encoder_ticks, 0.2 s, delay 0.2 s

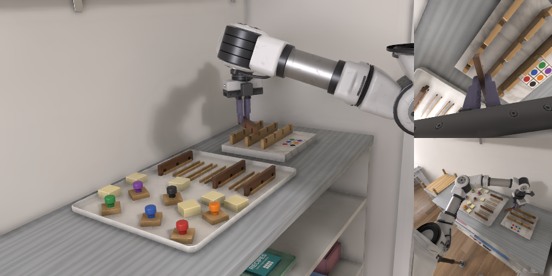R joints -15 109 97 86 71 85 -24, 743 -263 101, -1 0 -100, -69 -72 0, 9. Torso joints 607. Base. Camera 168 886 435, 50 -81 -29, -86 -51 -6
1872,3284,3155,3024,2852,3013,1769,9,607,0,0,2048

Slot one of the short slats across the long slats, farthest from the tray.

1992,3290,3183,2929,2834,3015,1545,0,607,0,0,2048
